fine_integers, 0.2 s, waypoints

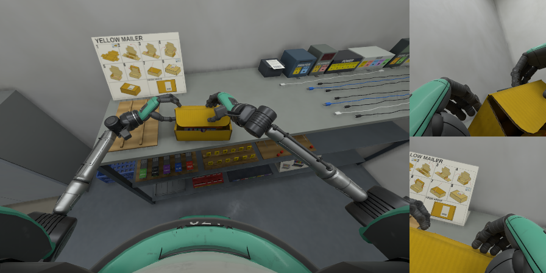R 485 -20 1001, 31 51 -80, 92 4 39, 43, tips 16 16 124, 21 74 125, 4 75 125, -13 80 122, -28 86 109. L 514 116 975, 24 -84 -49, -51 32 -79, 44, tips 15 -17 124, 21 -74 125, 4 -77 125, -12 -77 121, -27 -79 109. Base. Head 0 50. Camera 101 0 1360, 60 0 -80, 0 -100 0
48483,-1992,100114,-18814,-21903,-9481,4333,1572,1616,12447,2138,7375,12537,433,7524,12547,-1288,8037,12151,-2752,8617,10912,51418,11604,97537,9072,-24976,15419,4370,1490,-1677,12438,2113,-7413,12470,413,-7681,12502,-1231,-7731,12137,-2732,-7885,10949,0,0,0,-13,8741

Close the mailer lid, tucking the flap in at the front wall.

48780,-1999,99720,-18778,-22235,-10175,2458,1531,2205,12355,2043,7070,12441,432,7373,12452,-1242,8020,12148,-2762,8518,10919,51466,11578,97553,9080,-24964,15431,4262,1533,-1803,12435,2112,-7674,12468,417,-7687,12498,-1228,-7736,12134,-2738,-7900,10948,6,21,-6,7,8726
